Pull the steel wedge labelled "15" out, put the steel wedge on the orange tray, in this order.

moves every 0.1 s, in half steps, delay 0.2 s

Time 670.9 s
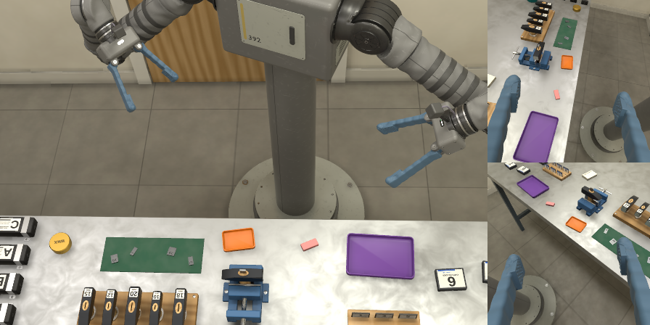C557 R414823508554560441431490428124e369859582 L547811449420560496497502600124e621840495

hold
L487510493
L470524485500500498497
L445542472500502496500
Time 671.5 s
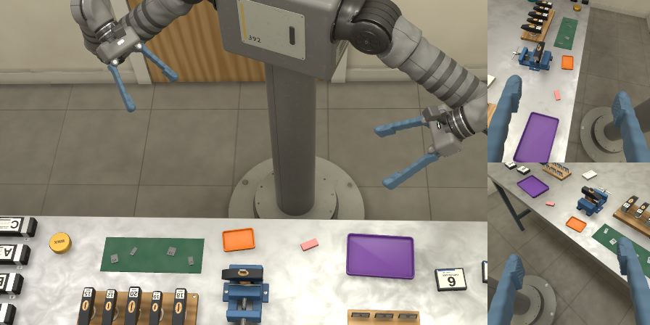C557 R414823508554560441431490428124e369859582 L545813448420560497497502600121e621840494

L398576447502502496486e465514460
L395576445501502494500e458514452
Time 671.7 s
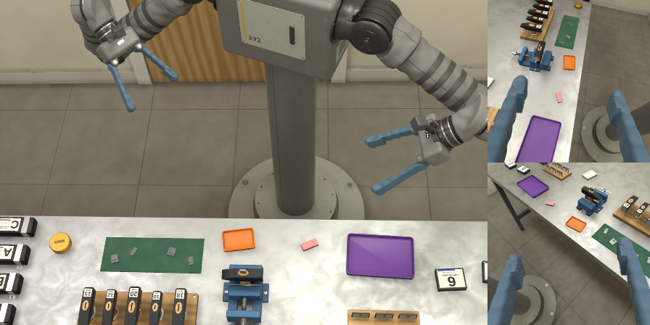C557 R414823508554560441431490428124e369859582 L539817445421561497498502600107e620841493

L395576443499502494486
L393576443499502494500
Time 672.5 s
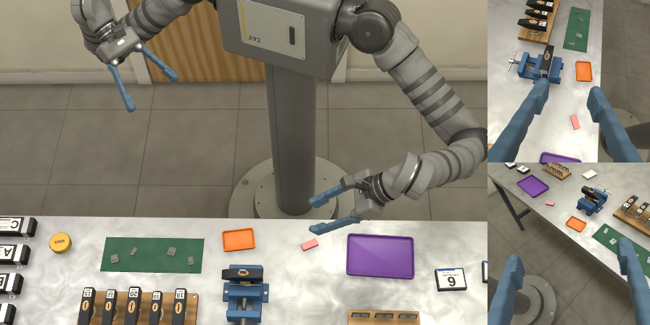C557 R414823508553560441431490428124e369859582 L506841428425566502502500600052e604845477

L393580445497502494500
L394582447497502494500
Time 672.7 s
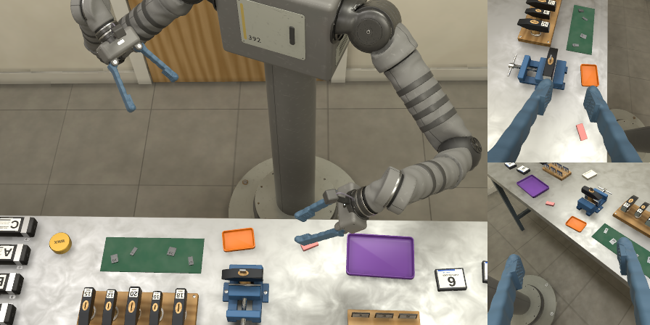C557 R414823508553560441431490428124e369859582 L498847423426567502503500600044e598847473

L396586451499502494500
L409580460499500494500
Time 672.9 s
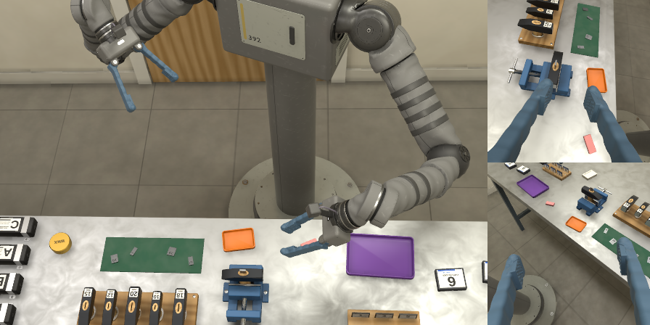C557 R414823508554560441431490428124e369859582 L490853419427568503504500600044e591849470

L428570472
L452548483498500496500e453520495
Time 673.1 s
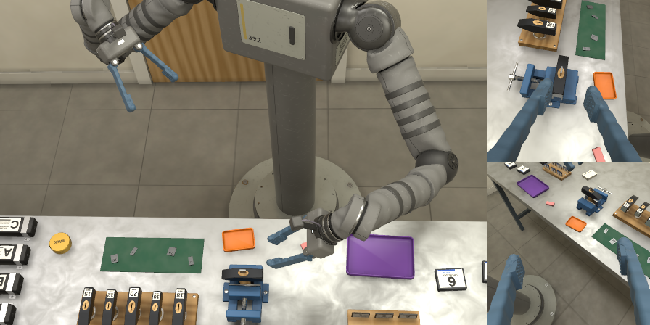C557 R414823508554560441431490428124e369859582 L482860415428569504505499600044e584851467

L473528493e472514501
L488512497
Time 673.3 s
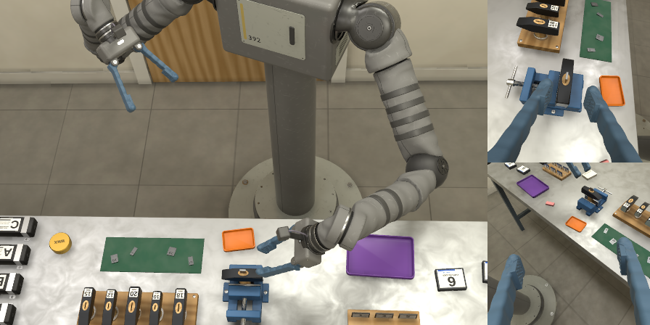C557 R414823508554560441431490428124e369859582 L476865413429570504505499600044e578852465

hold
hold
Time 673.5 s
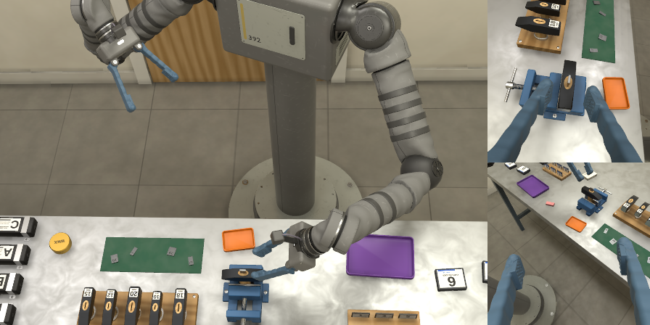C557 R414823508554560441431490428124e369859582 L474867413429570504505500600044e575853465

hold
L498502500500500500491
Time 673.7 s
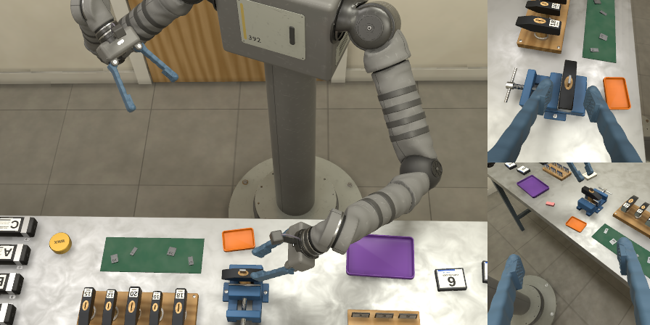C557 R414823508554560441431490428124e369859582 L474868413429571503505500600044e574854465

L484514502
L470526501500500500480
L454540503
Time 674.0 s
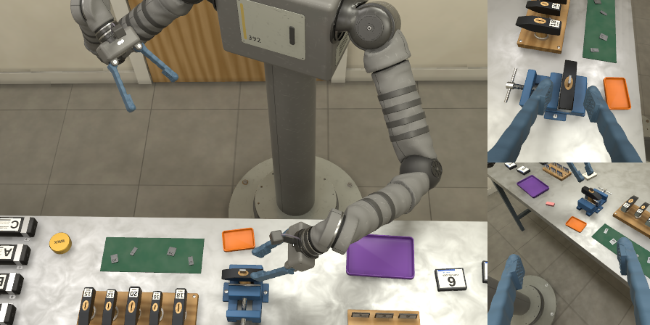C557 R414823508554560441431490428124e369859582 L474868413429571503505500600044e574854465

L450548504500498500494
L454544503
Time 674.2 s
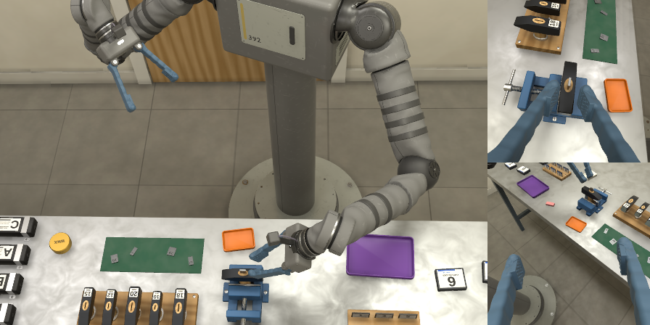C557 R414823508554560441431490428124e369859582 L471870413429571503505500600024e573854465

L464538504
L478524500
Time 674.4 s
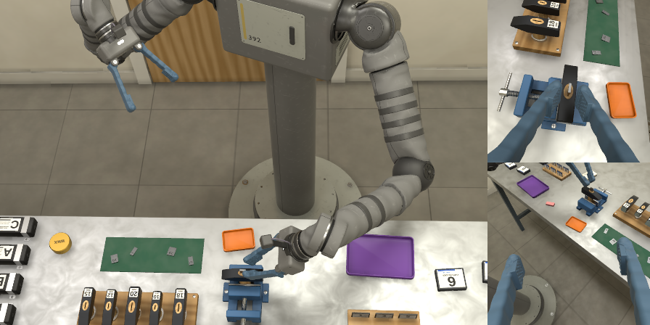C557 R414823508554560441431490428124e369859582 L467874413429571503505500600019e570856465

L486516502500500500500
hold
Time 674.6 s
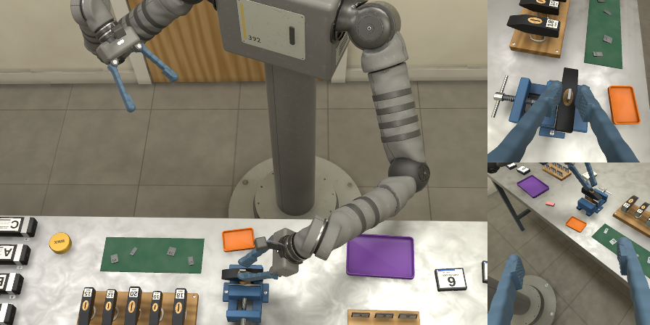C557 R414823508554560441431490428124e369859582 L464876413429571503504500600019e568857466

hold
hold
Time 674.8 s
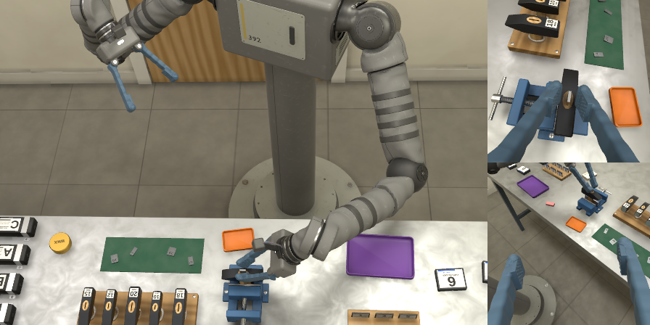C557 R414823508554560441431490428124e369859582 L463878413429571503504500600019e567858466

L500500500500500500481
hold
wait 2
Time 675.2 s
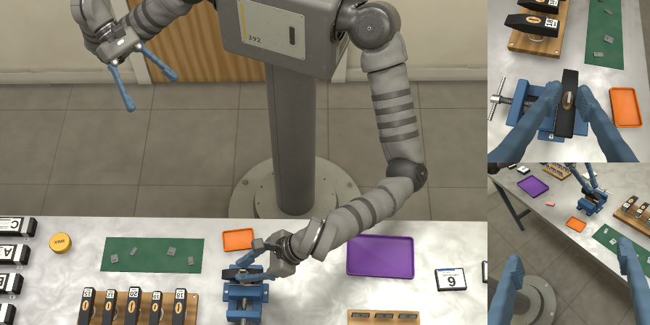C557 R414823508554560441431490428124e369859582 L463878413429571503504500600019e567858466

hold
hold
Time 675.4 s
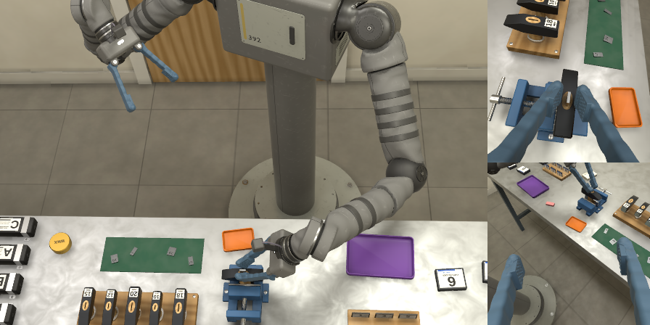C557 R414823508554560441431490428124e369859582 L463878413429571503504500600007e567858466

hold
hold
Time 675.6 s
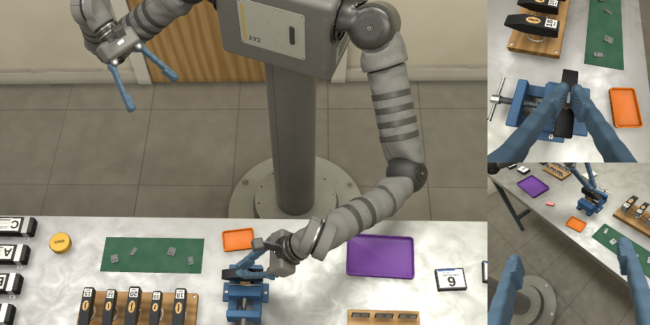C557 R414823508554560441431490428124e369859582 L463878413429571503504500600002e567858466

L500494498
L500488498
L500478498
L502466500
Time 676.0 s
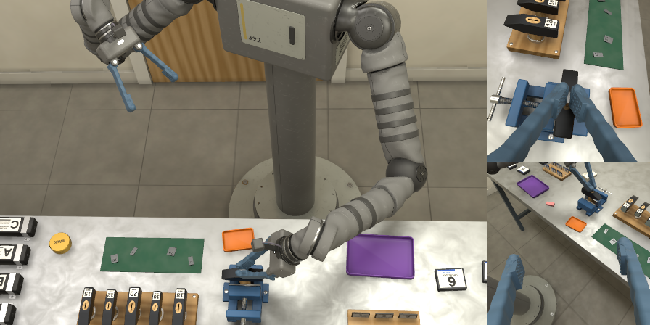C557 R414823508554560441431490428124e369859582 L463878413429571503504500600002e567858466

L500452500
L502448500e499484488
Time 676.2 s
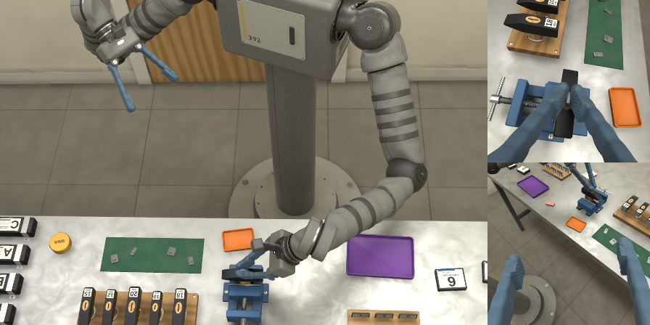C557 R414823508554560441431490428124e369859582 L463878413430571504504499600002e567858466

L502470502
hold
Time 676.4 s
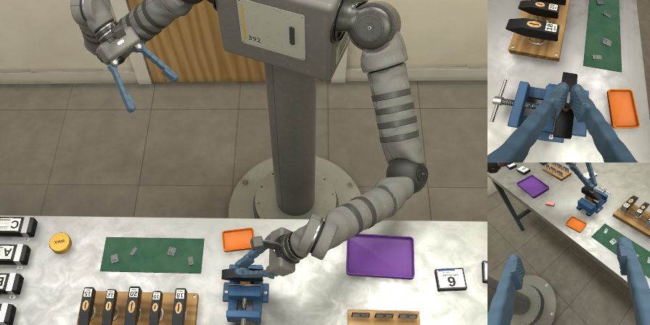C557 R414823508554560441431490428124e369859582 L463873413429570503504500600002e567856465

hold
hold
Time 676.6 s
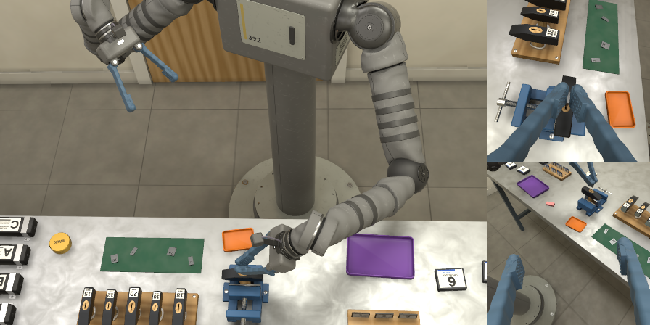C557 R414823508554560441431490428124e369859582 L463871413429571503504500600002e567855464

hold
L494498523506500499500
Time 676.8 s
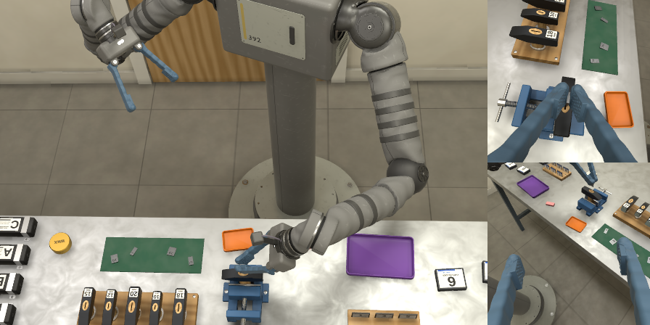C557 R414823508554560441431490428124e369859582 L463870413429571503504500600002e567855464

L491498549514500500500
L485506586524500499500
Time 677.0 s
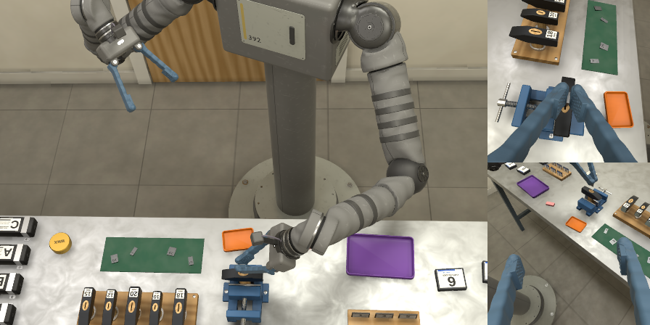C557 R414823508554560441431490428124e369859582 L463870413429571503504500600002e567855464

L482518613532500498500
L482540625536502498500e498546540
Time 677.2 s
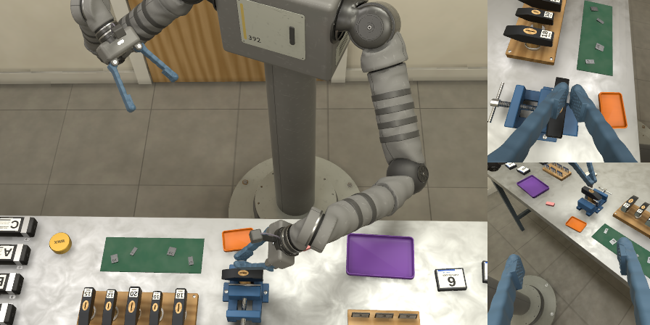C557 R414823508554560441431490428124e369859582 L463869417429570506504496600002e567856464

L481562621538502498500
L484586606540502498500
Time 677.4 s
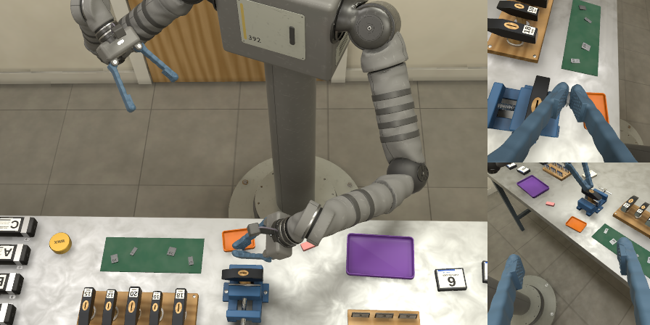C557 R414823508554560441431490428124e369859582 L461871426429570511504488599002e567858466

L485602586540500498500
L491606561536500498500
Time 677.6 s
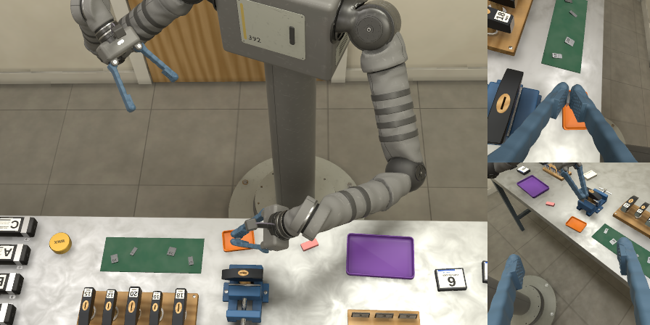C557 R414823508554560441431490428124e369859582 L460876435430569519504478597002e567862469

L494600541528500499500e487540542
L497582525518500500500
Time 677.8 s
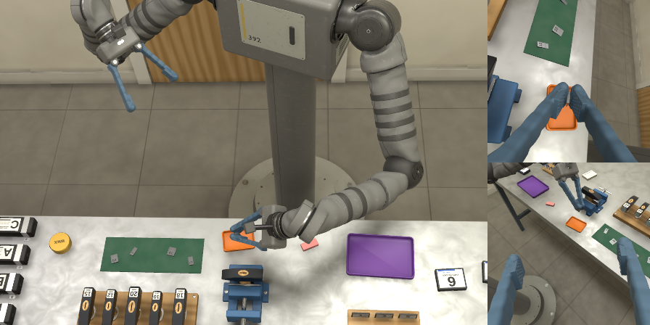C557 R414823508554560441431490428124e369859582 L459884442430567526504468594002e566866473

L499562512
L498542504
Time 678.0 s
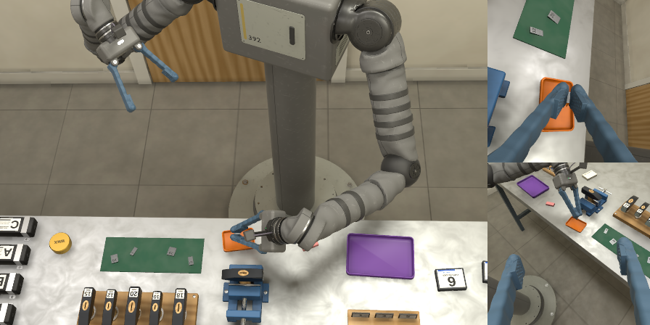C557 R414823508554560441431490428124e369859582 L458891445430565531504460592002e566869476

L500528502
hold
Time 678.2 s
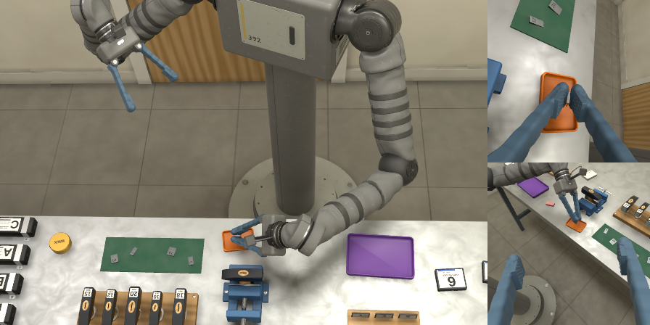C557 R414823508554560441431490428124e369859582 L458896446430564533504458591002e565871479

hold
hold
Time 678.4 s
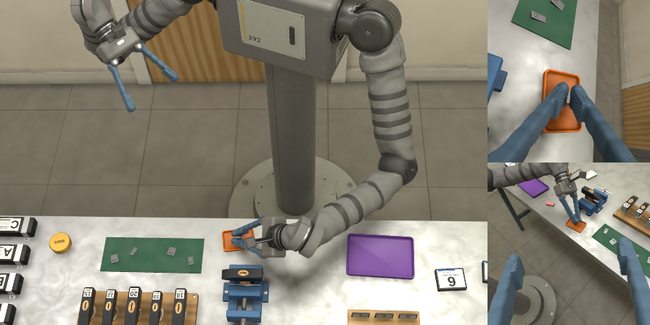C557 R414823508554560441431490428124e369859582 L458898446430564533504458591002e564872480

hold
L500502500500500500510
L500502500500500500509
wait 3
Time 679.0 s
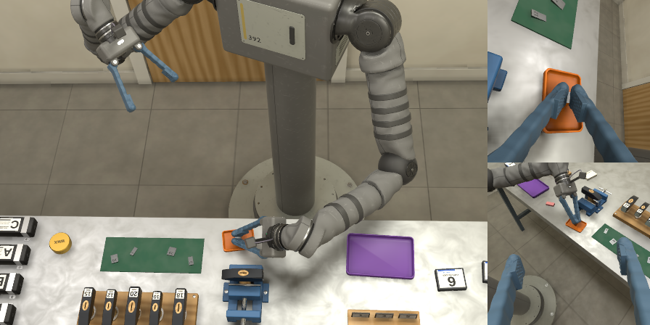C557 R414823508554560441431490428124e369859582 L458899446430564533504458591002e564872480

hold
L504496498
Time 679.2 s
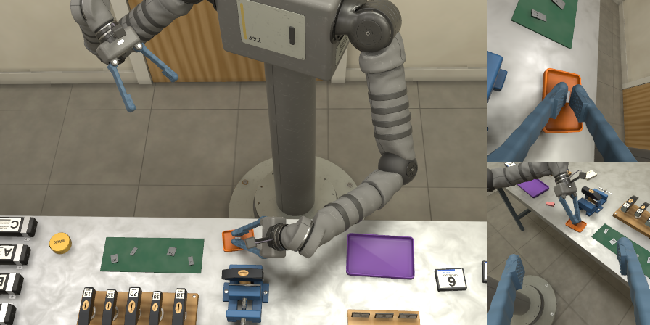C557 R414823508554560441431490428124e369859582 L458899446430564533504458591013e565872480

L508490495
L519474490
